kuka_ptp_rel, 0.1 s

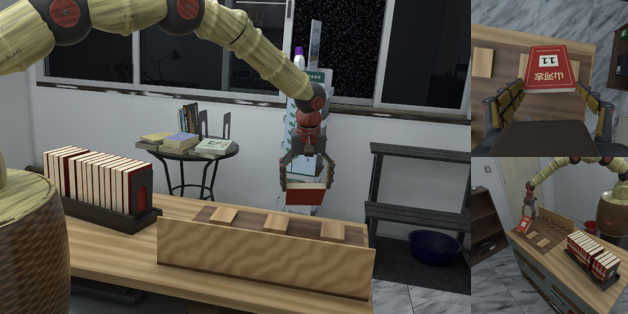R joints 50 56 17 50 16 44 -66, 620 -618 174, 29 -5 -95, 9 -99 8, 112. Torso joints 404. Base. Camera -595 -602 588, 95 15 -27, 17 -98 5

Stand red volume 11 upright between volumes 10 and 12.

PTP_REL {A1 -1.47, A2 -3.46, A3 1.44, A4 3.38, A5 -1.45, A6 -1.53, A7 -0.20}
GRIP(102.8)
